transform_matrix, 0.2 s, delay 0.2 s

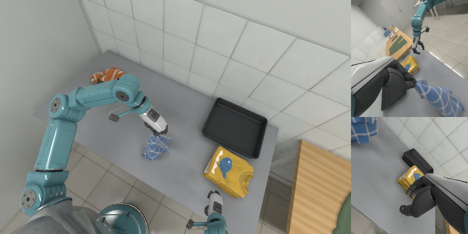R 562 -154 902, 0 0 -100, 91 42 0, 34, tips 15 22 124, 21 71 125, 4 72 125. L 533 184 1102, 0 0 -100, -41 91 0, 0, tips 12 -43 123, 22 -46 124, 4 -48 125. Base. Camera 403 -25 1692, 35 33 -88, 77 -63 7
right matrix: -0.417 0.909 -0.001 0.562 0.909 0.417 -0.004 -0.154 -0.003 -0.003 -1.000 0.902; gripper: 0.034; thumb: 0.015 0.022 0.124; index: 0.021 0.071 0.125; middle: 0.004 0.072 0.125
left matrix: -0.914 -0.407 0.003 0.533 -0.407 0.914 0.002 0.184 -0.004 0.001 -1.000 1.102; gripper: 0.000; thumb: 0.012 -0.043 0.123; index: 0.022 -0.046 0.124; middle: 0.004 -0.048 0.125
base: 0.000 0.000 0.000

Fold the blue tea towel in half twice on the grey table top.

right thumb: 0.015 0.021 0.124
left matrix: -0.913 -0.407 0.003 0.532 -0.407 0.913 0.002 0.185 -0.004 0.001 -1.000 1.106; thumb: 0.019 -0.068 0.111; index: 0.018 -0.028 0.115; middle: 0.005 -0.040 0.119
